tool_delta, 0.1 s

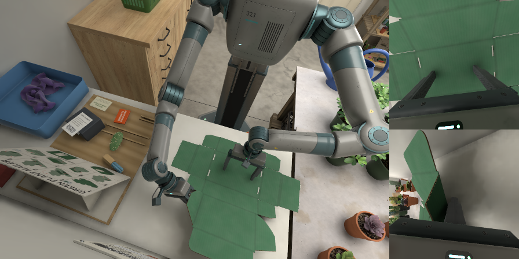R 60 833 141, 63 68 -38, -64 73 24, 0. L 250 859 309, -6 99 -14, -94 0 35, 120. Base. Camera 875, 5 85 53, 100 -5 0

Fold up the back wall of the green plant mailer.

R470468469501496500500 L497500509500511499501 B500500500
